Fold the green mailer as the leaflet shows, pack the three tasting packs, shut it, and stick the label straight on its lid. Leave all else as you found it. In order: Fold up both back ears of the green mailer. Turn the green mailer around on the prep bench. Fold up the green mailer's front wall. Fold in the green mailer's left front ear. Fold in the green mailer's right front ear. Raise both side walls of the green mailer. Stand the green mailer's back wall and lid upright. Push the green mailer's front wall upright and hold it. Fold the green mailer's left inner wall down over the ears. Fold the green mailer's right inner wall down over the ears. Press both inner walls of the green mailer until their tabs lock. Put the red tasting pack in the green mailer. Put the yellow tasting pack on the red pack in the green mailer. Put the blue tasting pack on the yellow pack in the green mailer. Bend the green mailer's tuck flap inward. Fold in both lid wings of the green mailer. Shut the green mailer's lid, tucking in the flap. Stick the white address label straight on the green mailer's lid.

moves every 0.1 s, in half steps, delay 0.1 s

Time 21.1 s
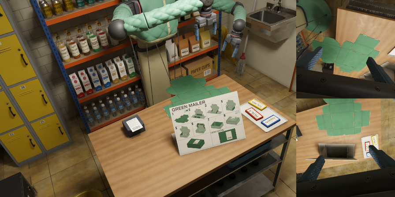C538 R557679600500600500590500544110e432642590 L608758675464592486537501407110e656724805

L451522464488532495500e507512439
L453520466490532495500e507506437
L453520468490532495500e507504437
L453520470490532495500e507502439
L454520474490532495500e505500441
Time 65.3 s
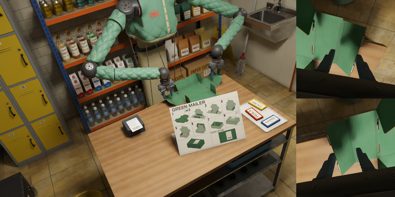C538 R491802625506600503589494546052e365715615 L585802674494600497588506546052e657728781

R521494514 L477496490
R496504500 L500504502
R475514490502500496511 L519514514496502504511
R462536483 L532536519
R465552485502500496520e479502514 L530552520498500502515e502492524
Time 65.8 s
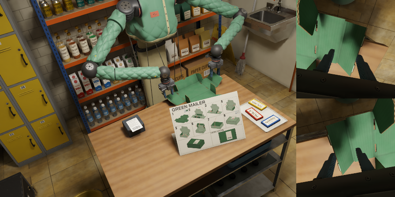C538 R491802625506600504589493545050e366716614 L586802674493600497589508546062e657729780

R477558492 L519558514498500502500
R492552497 L506552505
R498534502 L500534502
hold
L498498502
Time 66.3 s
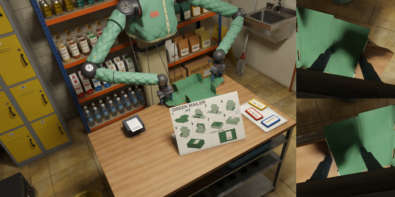C538 R487814623508600505589491545070e363718617 L589814676492600496589509546070e656729784

hold
R500498504
R508498505 L492498497
R515496509 L487496493
R513490507 L487490493
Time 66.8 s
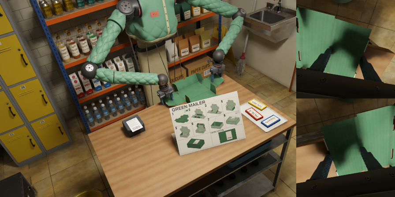C538 R488814623508600504589491545070e364719617 L589814676492600496589509546070e656730784

R508482505 L492482497
R506474505 L492472497
R511468509 L488468495
R517466513 L479466492
R523466514500500502486 L475466490500500500486
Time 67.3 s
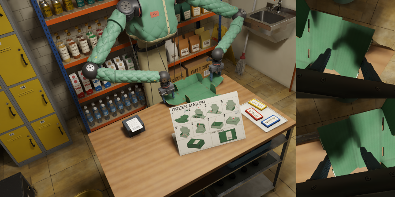C538 R491809625508600504589491545070e365718616 L586809674492600496589509546070e656730782

R525472516499500506500 L473470486502500496500
R525482514495500508466e546506478 L473482488505500492466
R523496512495500508500 L475496490505500490500
R515508509495500508463 L483508493505500492460
R498512502 L498514500503500494464
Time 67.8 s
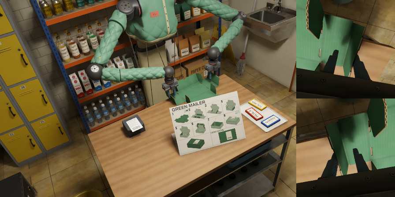C538 R497804628502600501589498546026e374719612 L580804671498600499589502546026e654733774

R484510495498500502500 L511514509
R490504497 L507508507
R498500502 L498504502
R504478504498500504500 L492482499502500498500
R513450509497500506500 L484456495503500494500
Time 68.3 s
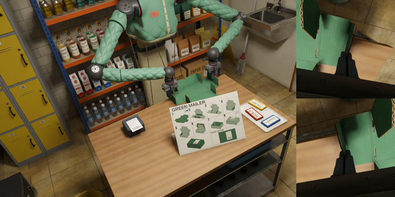C538 R496805627499600500589501546002e374720612 L581805672501600501589499546002e654734773

R525434516495500508500 L471438488503500492500e498498450
R538434523497500506500 L458434481503500494500
R553442532497500506500e576498472 L444442473503500494500
R561456535498500504500e584506475 L435456467502500496500
R567474536498500504500e593516480 L429474464502500498500
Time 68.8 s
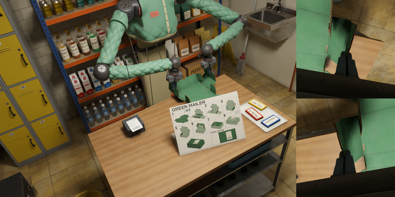C538 R504790632488599494588513545002e387718606 L573790668512599506588486546002e652735760

R565488535498500504500 L431490466500500498500
R544500524 L452502476
hold
hold
L498512500498500502500
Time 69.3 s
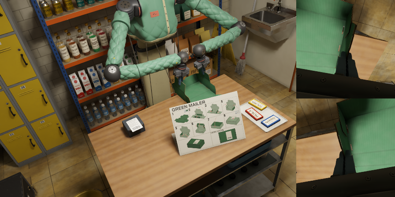C538 R514786637485599492588517545002e404720603 L562786662515599508587483545002e645740744

hold
R494508499502500498500 L502514504498500504500
R473510486505500492500 L525516516495500510500
R448516474509500485518 L551522528491500517518
R437526469510500479500 L561532533490500521500
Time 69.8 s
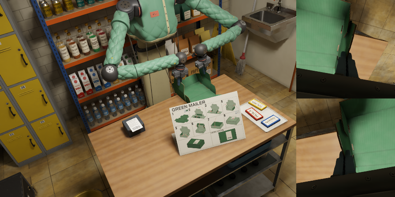C538 R511786636488599494588513546002e400720603 L566786664512599506588487545002e646739747

R443534471512500477540 L553538530488500523540
R460520479508500481524e424484522 L536524521490500519527
R475502490505500488508 L519504514493500513500
R492460501503500494500 L506464505
R504426506502498498503 L502434496e513476483
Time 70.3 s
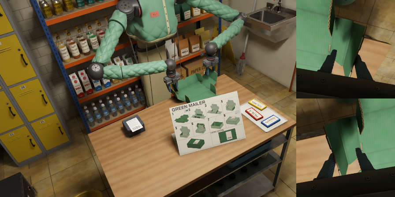C538 R501791630503600501589497546049e377716609 L576791669497600499589503546044e654733769

R519432512500482500500 L501440468506500505500
R530462520498464500500 L503468442517500511500
R538490525498452502500 L502498426521502514500
R547504530500446502505 L503516419523502514500
R547512530500444500500e569504480 L501530422523502514500
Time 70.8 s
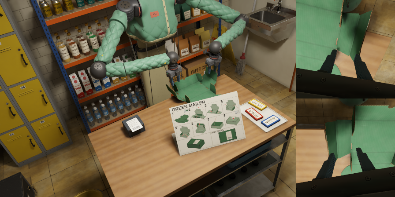C538 R508780634502600502573497568058e383713605 L577783656489599510589505545044e654731758

R541516531498446500500e563502483 L500538428521500514500
R537522529498446500500e559506485 L499544436521500514500
R535528529498446500505e557510489 L497546442519502512500
R528536526498446500500e551510492 L497528464511502507500
R526542524498446500500e548510494 L499508486504500502500
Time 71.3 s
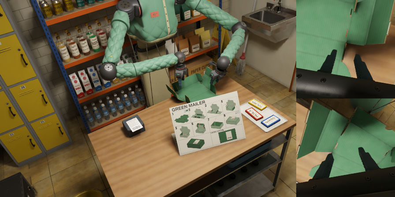C538 R519786641501600501531498595062e399714601 L577794638477593530589507546044e644738738

R524546524500446500500e546512496
R524546522500446500505e546510496
R524546520498448500500e546508496
R524546520498446500500e550508498
R524548520498446500500e550508498 L498498500
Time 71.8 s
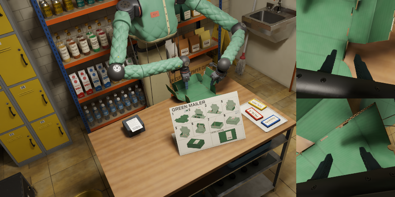C538 R525798646500600501487499599067e411717600 L577794638477592531589507546044e643739736

R522544520500450500500e546508498
R513526513500468500500e530504499
R504506506500488498503
R496498502
hold
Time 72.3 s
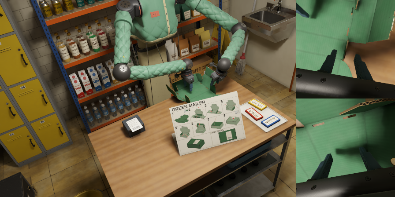C538 R530807650500600500454500589070e420718599 L577794637477592531589507546044e643738736

hold
hold
hold
hold
R498522500 L496520500500500498496
R498542500498502500500 L496544498501500494500
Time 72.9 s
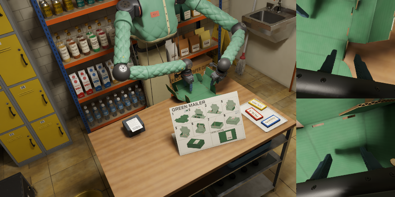C538 R529807650500600500454500589070e419718599 L577795638477592531589507546044e643738736

R498542502 L494560499503502494500
R498524500 L496552498503502494496
R498516502 L496534502
R498512502 L498508502500500498496
R498514502
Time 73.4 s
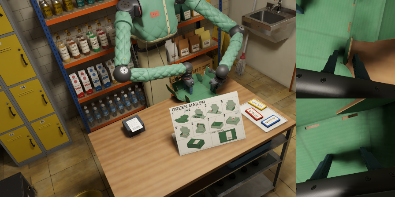C538 R529815649500600500455500589070e420722601 L576807637481593533589502545032e639742734

L500498500500500500496
hold
L498498500500500500496
hold
L498496500500500500496
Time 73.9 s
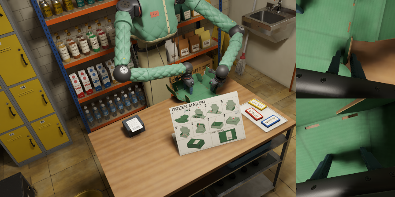C538 R529815649500600500455500589070e420722601 L576807637481593533589502545024e639742734

hold
L498496500500500500496
hold
L500498502500500498496
hold
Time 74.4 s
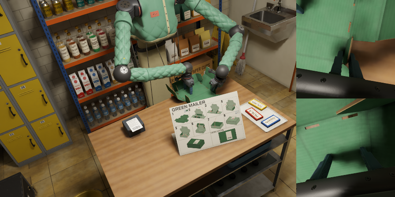C538 R529815649500600500455500589070e420722601 L576807637481593533589502545012e639742733

L498496502498500500497
hold
L498498502500500500497
hold
hold
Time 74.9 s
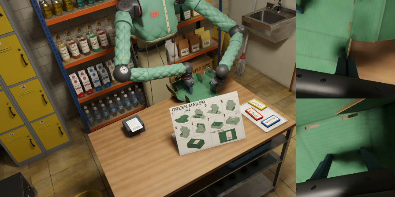C538 R529815649500600500455500589070e420722601 L576807637482593532589502545003e639742734

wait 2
L496492504496500496500
L495488508492500495500
L491484515487500491500
L488480519485500489500
L484478525481500486500
